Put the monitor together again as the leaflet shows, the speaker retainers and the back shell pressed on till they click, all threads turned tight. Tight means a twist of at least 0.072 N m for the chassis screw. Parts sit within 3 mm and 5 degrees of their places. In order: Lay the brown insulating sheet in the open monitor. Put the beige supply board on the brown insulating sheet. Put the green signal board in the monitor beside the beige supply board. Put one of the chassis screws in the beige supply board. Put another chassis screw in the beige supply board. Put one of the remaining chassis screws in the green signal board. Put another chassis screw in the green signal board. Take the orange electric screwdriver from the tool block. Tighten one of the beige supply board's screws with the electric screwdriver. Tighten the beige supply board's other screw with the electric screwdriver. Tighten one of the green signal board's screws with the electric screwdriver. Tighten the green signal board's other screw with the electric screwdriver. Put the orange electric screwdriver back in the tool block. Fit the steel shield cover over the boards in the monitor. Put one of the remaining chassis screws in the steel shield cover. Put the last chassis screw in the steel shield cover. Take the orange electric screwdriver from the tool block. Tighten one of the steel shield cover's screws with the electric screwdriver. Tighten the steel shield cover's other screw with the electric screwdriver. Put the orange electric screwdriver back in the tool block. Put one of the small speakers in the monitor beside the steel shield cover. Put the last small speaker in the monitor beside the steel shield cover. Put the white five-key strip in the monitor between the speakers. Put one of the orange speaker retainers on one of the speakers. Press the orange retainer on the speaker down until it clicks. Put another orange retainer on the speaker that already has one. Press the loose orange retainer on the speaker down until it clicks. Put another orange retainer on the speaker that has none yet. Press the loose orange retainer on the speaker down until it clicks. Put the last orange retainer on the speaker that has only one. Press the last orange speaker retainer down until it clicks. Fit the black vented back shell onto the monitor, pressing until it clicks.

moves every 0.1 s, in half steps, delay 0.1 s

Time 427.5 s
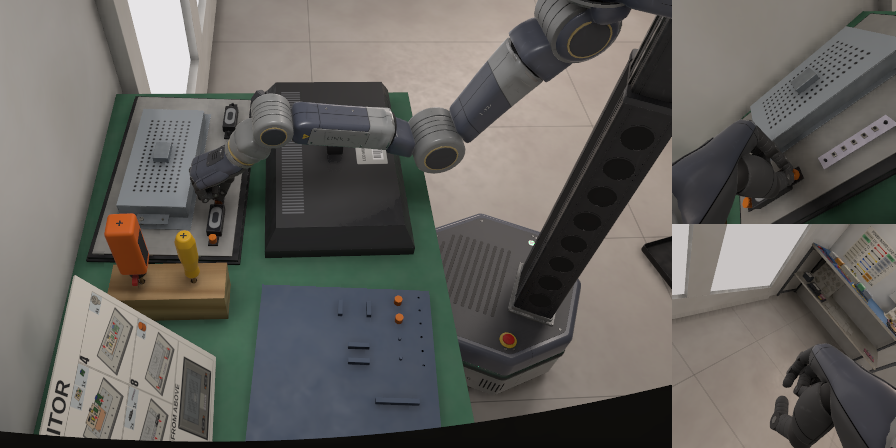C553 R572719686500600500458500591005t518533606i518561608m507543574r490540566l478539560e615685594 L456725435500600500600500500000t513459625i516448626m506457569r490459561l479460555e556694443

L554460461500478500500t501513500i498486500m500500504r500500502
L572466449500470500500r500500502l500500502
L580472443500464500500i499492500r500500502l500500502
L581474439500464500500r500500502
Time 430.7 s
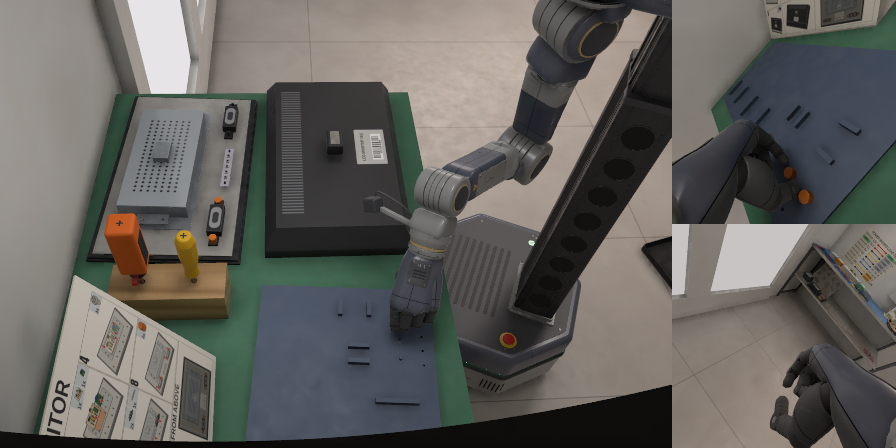C553 R573718686500600500458500591005t518533606i518561608m507543574r490540566l478539560e615685594 L540731375500600500529500596013t515473625i515434626m506456574r490460566l479461560e600708450

hold
Lt500494500i500505500
hold
Lt500494500i501506500
Lt500494500i501506500
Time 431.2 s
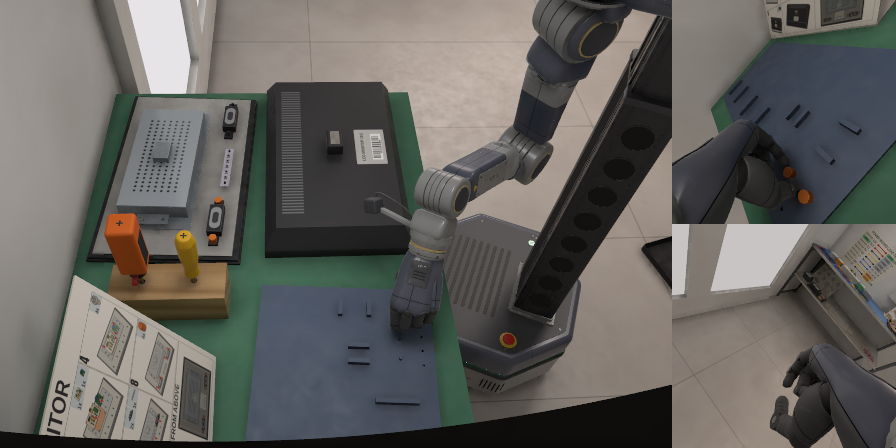C553 R573718686500600500458500591005t518533606i518561608m507543574r490540566l478539560e615685594 L540731375500600500529500596007t515469625i515437626m506456574r490460566l479461560e601708450

Lt500494500i501506500
Lt500498499i500503499
Lt501495498i501505498m500500499r500500499l500500499
L501502498m500500497r500500497l500500498
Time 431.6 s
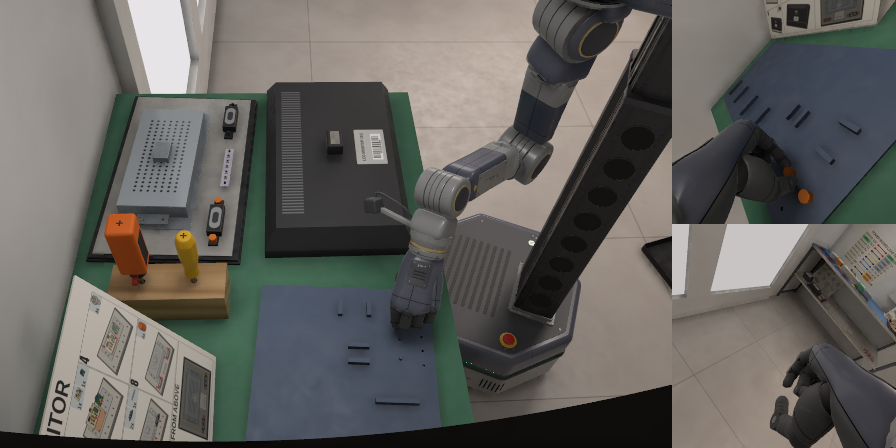C553 R573718686500600500458500591005t518533606i518561608m507543574r490540566l478539560e615685594 L540731375500600500529500596002t515466625i516441626m506456574r490460566l479461560e601708450

Lt501493498i501506498l501500497
Lm500500497r500500497
Lm500500497r500499498l500499498
hold
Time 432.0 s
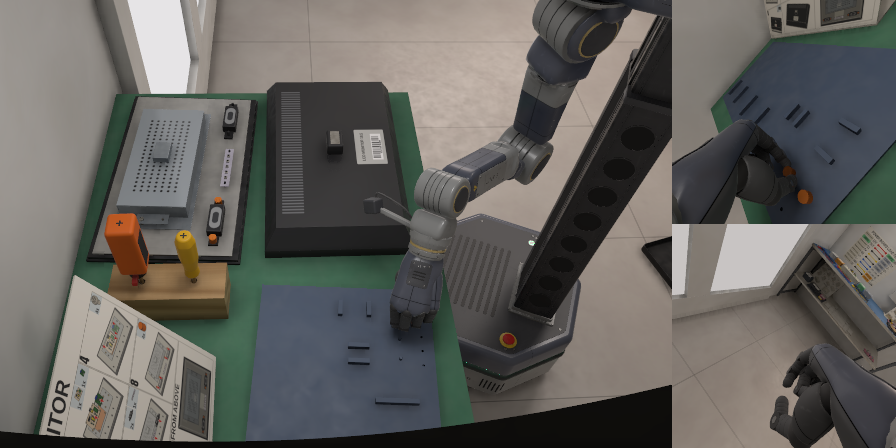C553 R573718686500600500458500591005t518533606i518561608m507543574r490540566l478539560e615685594 L540732375500600500529500596002t515466625i516442625m506456571r490460563l479461557e601708450

hold
L501482498
L499464502
L490454514500504500500
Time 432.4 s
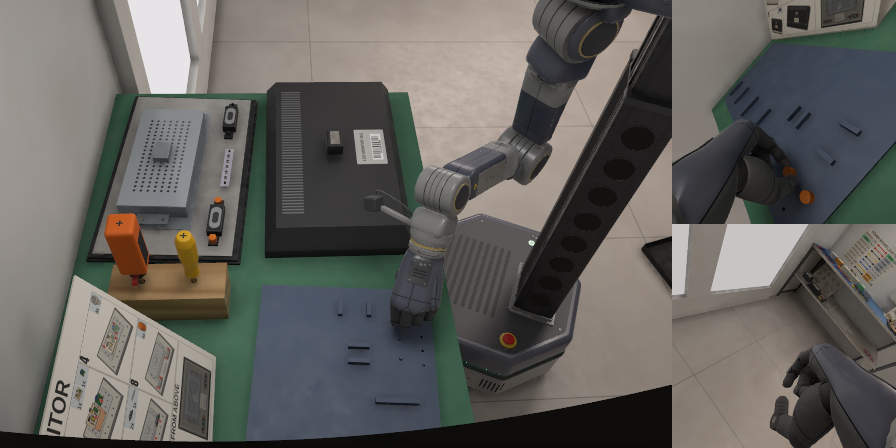C553 R573718686500600500458500591005t518533606i518561608m507543574r490540566l478539560e615685594 L540729375500600500529500596002t515466625i516442625m506456569r490459562l478460556e600708450

L476452529500512500500
L459450551500520500500
L446454568500524500500
L439464579500528500500
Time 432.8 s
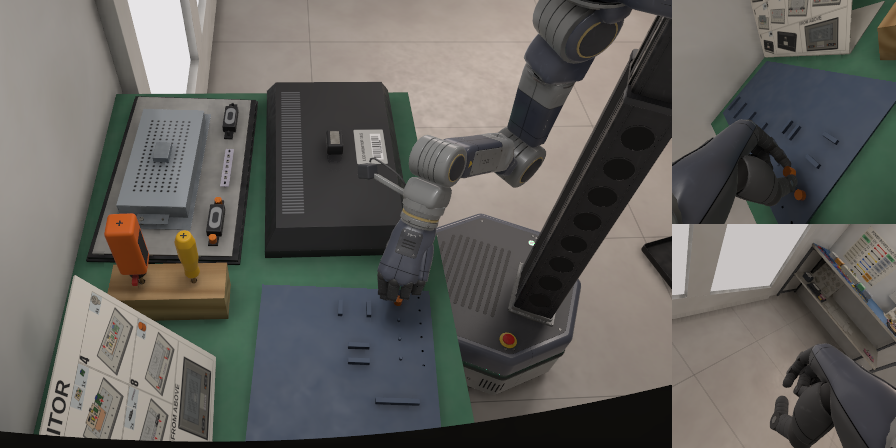C553 R573718686500600500458500591005t518533606i518561608m507543574r490540566l478539560e615685594 L533719383500600500539500592002t515466625i516442625m506456569r490459562l478460556e597708449

L436474582502530501500
L435486584502530501500
L433492585500530500500
L433496585500528500500
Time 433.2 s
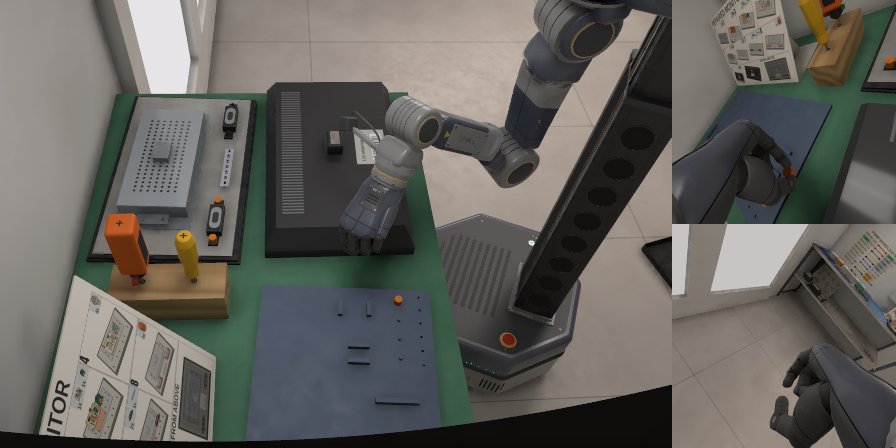C553 R573718686500600500458500591005t518533606i518561608m507543574r490540566l478539560e615685594 L519714402500600499558501581002t515466625i516442625m506456569r490459562l478460556e593708448

L433498585502528501500
L433500585502528501500
L433500583502530501500
L433500583500530500500
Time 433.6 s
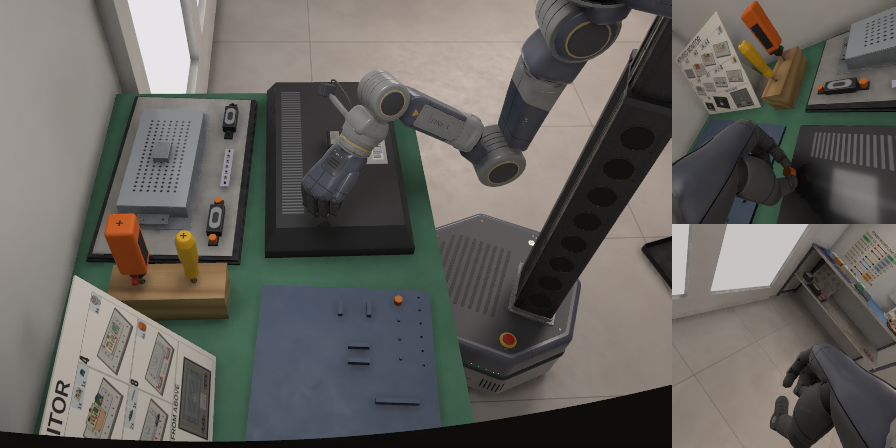C553 R573718686500600500458500591005t518533606i518561608m507543574r490540566l478539560e615685594 L504714421500600500574500567002t515466625i516442625m506456569r490459562l478460556e588707448

L433498585500528500500e457492498
L433498585502528501500
L435500584501528502500
L435500586501528502500
